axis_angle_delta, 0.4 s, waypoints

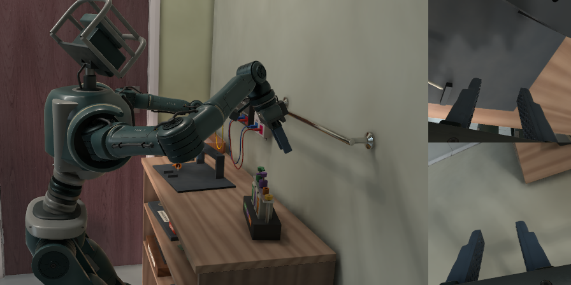R 510 -350 356, 46 -12 -88, 16 99 -5, 40. L 474 444 101, -5 -36 -93, 32 -89 33, 45. Base. Camera -46 -1569 689, 28 93 -24, 96 -27 5

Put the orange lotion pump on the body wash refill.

right position: 0.0 0.0 0.0
left position: -2.1 7.5 -0.9; rotation: -0.06 0.26 0.96 26.0
base: 0.0 0.0 0.0
